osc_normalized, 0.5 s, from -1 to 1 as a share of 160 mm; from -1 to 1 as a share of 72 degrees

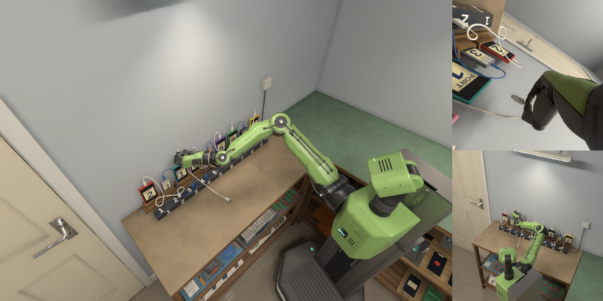R 598 -612 263, 38 -92 -6, 93 38 5, 0, tips 17 38 107, 19 52 109, 7 44 64, -10 43 56. Base. Camera 690 167 1041, -28 -64 -72, -91 42 -3

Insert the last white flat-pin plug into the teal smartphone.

[0.001, 0.000, -0.051, 0.000, 0.000, 0.000, 0.99, 0.000, 0.000, 0.000, 0.000, 0.000, 0.000, 0.000, 0.000, 0.000, 0.000, 0.000, 0.000, 0.000, 0.000, 0.000]
